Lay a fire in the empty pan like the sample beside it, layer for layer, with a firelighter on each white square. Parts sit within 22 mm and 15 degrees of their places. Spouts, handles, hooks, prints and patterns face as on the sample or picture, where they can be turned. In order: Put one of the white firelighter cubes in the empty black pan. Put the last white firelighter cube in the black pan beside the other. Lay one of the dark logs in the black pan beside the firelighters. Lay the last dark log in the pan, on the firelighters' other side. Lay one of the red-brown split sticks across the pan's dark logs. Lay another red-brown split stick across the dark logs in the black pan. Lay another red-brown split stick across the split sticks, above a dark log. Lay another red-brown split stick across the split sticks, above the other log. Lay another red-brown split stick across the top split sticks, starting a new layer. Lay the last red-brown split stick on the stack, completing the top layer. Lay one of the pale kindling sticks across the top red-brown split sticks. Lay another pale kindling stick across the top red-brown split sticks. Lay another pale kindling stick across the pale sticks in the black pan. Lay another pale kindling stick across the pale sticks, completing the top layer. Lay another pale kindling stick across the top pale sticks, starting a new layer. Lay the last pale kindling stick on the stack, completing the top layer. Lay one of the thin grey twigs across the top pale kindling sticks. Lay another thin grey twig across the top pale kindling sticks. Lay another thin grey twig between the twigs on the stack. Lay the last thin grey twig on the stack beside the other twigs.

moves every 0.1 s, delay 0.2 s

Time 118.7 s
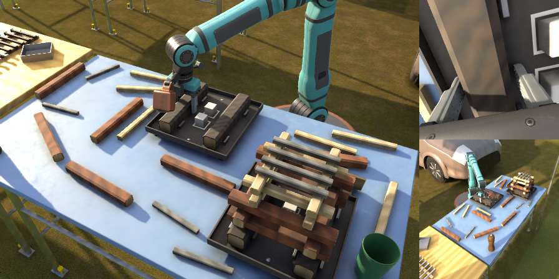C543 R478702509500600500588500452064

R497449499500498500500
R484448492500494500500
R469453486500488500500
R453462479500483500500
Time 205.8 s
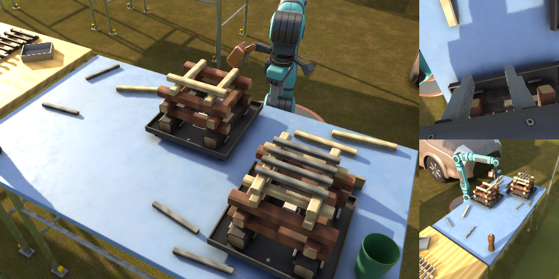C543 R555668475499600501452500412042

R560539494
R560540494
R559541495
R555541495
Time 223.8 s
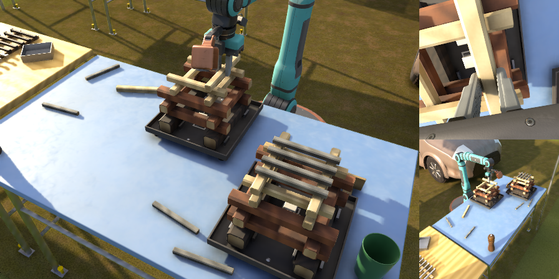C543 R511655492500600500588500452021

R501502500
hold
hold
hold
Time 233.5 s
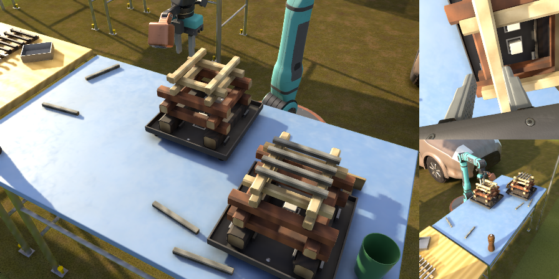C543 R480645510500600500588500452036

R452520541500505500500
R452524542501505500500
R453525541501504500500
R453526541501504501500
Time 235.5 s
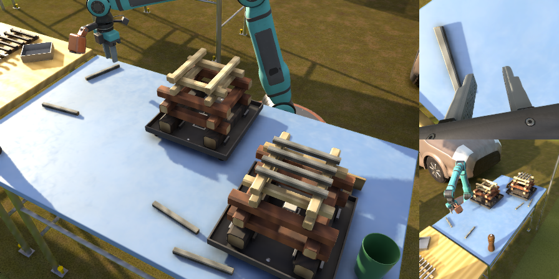C543 R399690575500600500572500431036

R473527524
R483521516500502501500
R493513507
hold
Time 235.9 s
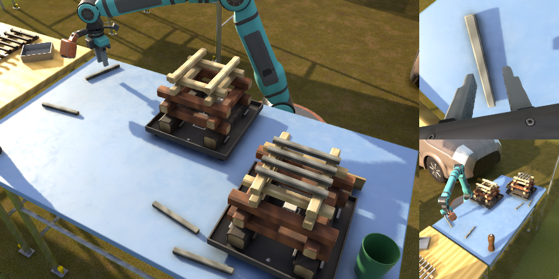C543 R387700585500600500569500428036

R500501501
hold
hold
R500510500500501500500
R498520499500503500500
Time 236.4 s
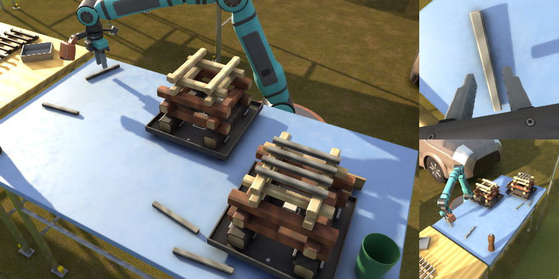C543 R385703587500600500569500427036

R498524499
R499519500
R501510500
hold
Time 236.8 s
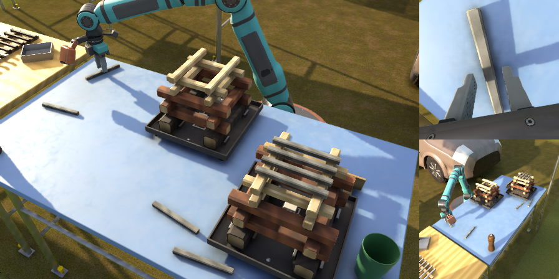C543 R385709586500600500567500426036

hold
R501498501500500500474
hold
hold
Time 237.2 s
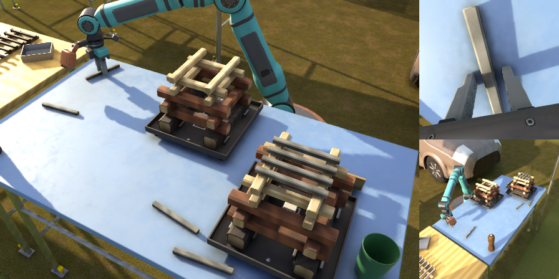C543 R385712586500600500567500426036

hold
R501497500
R502488500500500501495
R503477499500501501500
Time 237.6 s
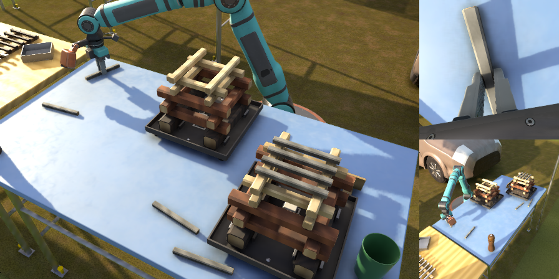C543 R385711586500600500567500426014

R508460496500505500500
R514447491500509500500
R524442484500512500500
R533444477500514500500
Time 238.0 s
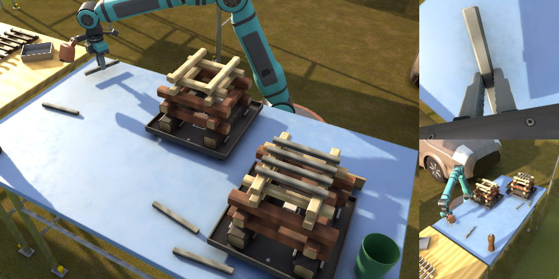C543 R386703586500600500565500424014

R540450472500515500500
R545455469500515500500
R548460466500515500500
R550462465500514500500
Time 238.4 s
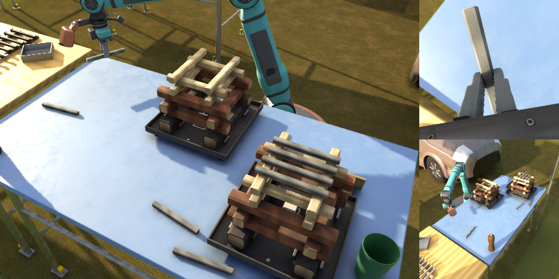C543 R396685578500600501551501414014

R551465464499514500500
R552466464499514500500
R553468463499515500500
R553469463500515499500
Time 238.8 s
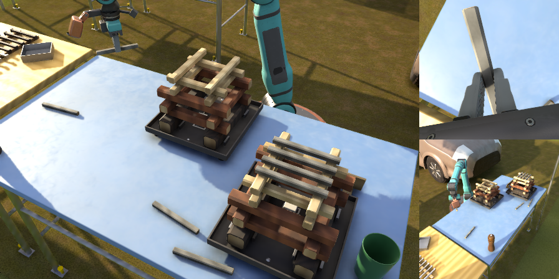C543 R413673566499600501536501407014

R553470463500515499500
R553471463500515499500
R554471462499515500500
R554472462499514500500
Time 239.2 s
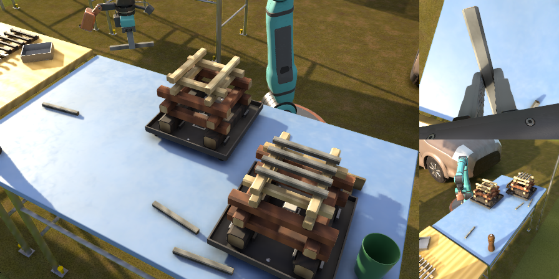C543 R431663553500600501519501402014

R554473462499514500500
R554474462500514500500
R555474462500515500500
R555475462500515500500
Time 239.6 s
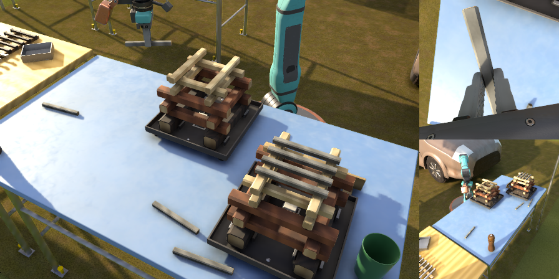C543 R449654540500600500501500400014

R555475462499515500500
R555477462499515499500
R556478461499514499500
R556480461500514499500
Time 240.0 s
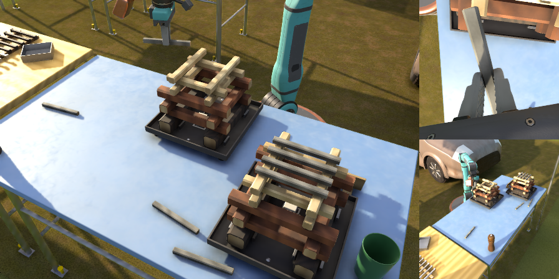C543 R467646527499600501484501401014

R557482460500514499500
R555487460500515500500
R550498464499514500500
R542509470499512500500
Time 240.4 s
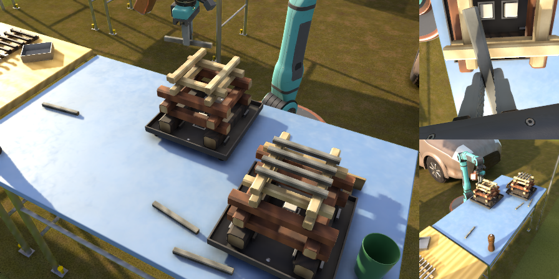C543 R486639514500600501467501406014

R528518481499509499500
R515521490500506499500
R506516497
hold
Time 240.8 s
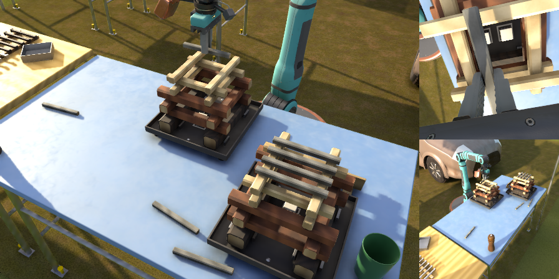C543 R499642504500600501454500411014

hold
hold
hold
R501506500
R501512500
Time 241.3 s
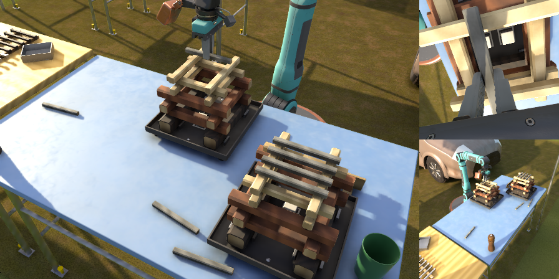C543 R500646503500600501453501412014

R501514501
R501511501
R501507501
R501504501499500500515
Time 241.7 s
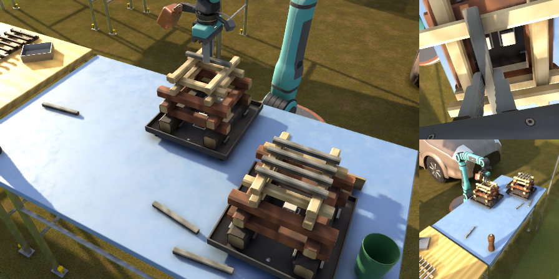C543 R500649503500600501453501412014

R501502501
hold
hold
hold
